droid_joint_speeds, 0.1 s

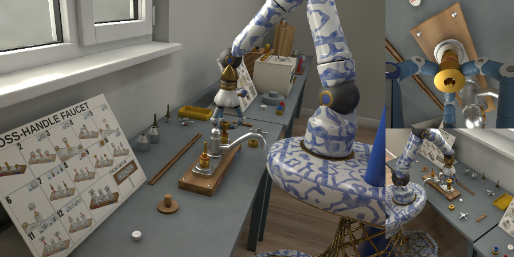R joints 39 21 34 128 -20 36 -115, 407 -55 111, 0 0 -100, -56 83 0, 34, tips 0 -25 132, 22 13 132, -21 12 132. Torso joints 477. Base. Camera 127 1008 556, 33 -86 -38, -93 -37 5

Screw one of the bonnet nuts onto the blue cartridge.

[-0.19, 0.26, -0.22, 0.04, -0.28, -0.27, 0.24, 0.87, 0.000, 0.000, 0.000, 0.000, 0.000, 0.000, 0.000, 0.000, 0.000, 0.000, 0.000, 0.000, 0.00]
